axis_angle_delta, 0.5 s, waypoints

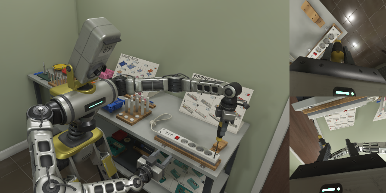R 426 105 145, 1 100 0, -100 1 -1, 50. L 582 347 225, 0 0 -100, 52 -86 0, 33. Base. Camera 774 -537 793, -53 72 -45, 79 61 5

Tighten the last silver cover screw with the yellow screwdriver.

right position: 0.0 0.0 0.0; rotation: 0.26 -0.13 0.96 0.2
left position: -0.1 0.0 0.1; rotation: 0.00 -0.01 1.00 60.6; gripper: 2.3
base: 0.0 0.0 0.0
